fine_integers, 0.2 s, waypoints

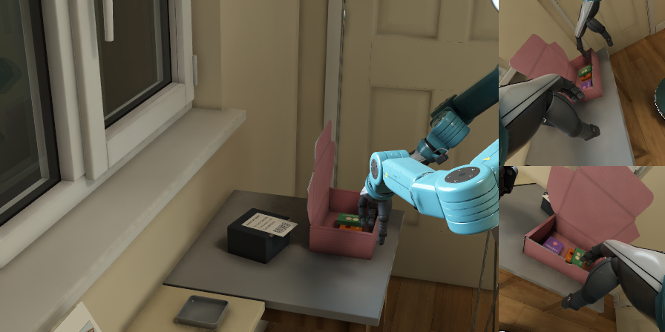R 368 -62 99, 2 12 -99, 99 -15 0, 83, tips 15 -2 124, 21 96 125, 4 97 125. L 397 170 133, 0 -1 -100, -45 89 0, 65, tips 15 -6 124, 21 -86 125, 4 -87 125. Base. Camera 255 1615 890, 26 -88 -39, -96 -28 0
36810,-6224,9948,-23208,-19941,-1353,8350,1487,-216,12407,2133,9603,12542,419,9663,12535,39671,16986,13251,7278,-30517,80,6526,1548,-632,12433,2113,-8619,12501,402,-8697,12497,0,0,0

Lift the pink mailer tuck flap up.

39687,-5373,12948,-19240,-25764,2632,4776,1494,1768,12414,2129,7718,12548,423,7801,12538,43007,12758,11251,3005,-30974,1733,3211,1552,-2327,12441,2112,-6789,12510,404,-6853,12509,0,12,-3
